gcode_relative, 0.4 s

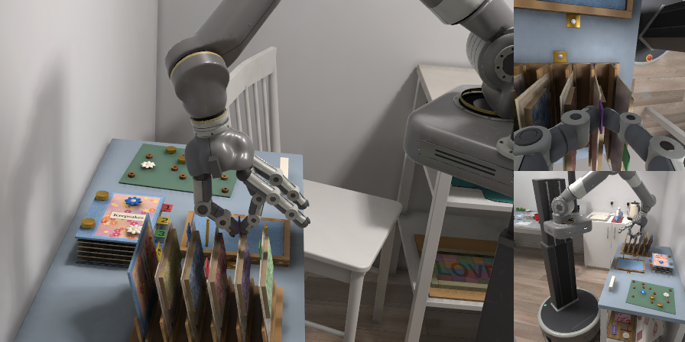R 289 466 159, -24 -17 -96, -79 -54 29, 0, tips 0 -9 175, 30 110 168, 0 9 177, -30 111 168. Base. Camera -428 1441 866, 51 -73 -45, -79 -60 7

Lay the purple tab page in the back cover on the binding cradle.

G91 G1 X3.1 Y1.5 Z14.6
M100 (index) 0.0 -9.4 5.1
M100 (ring) 0.0 -4.4 2.6
